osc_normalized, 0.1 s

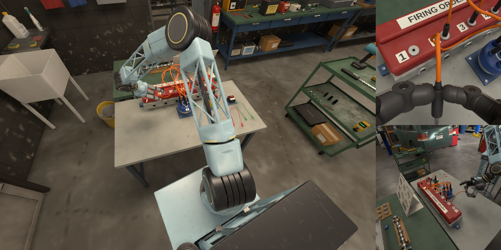R 840 60 271, 40 -46 -79, -70 -71 6, 7, tips 0 -16 156, 30 97 175, 0 14 159, -30 95 176. Base. Camera 5 170 974, 53 -27 -81, -45 -89 0

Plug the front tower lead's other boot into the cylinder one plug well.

[0.119, -0.041, 0.081, -0.134, -0.139, -0.013, 1.00, 0.000, 0.000, 0.000, 0.000, 0.000, 0.000, 0.000, 0.000, 0.000, 0.000, 0.000, 0.000, 0.000, 0.000, 0.000]
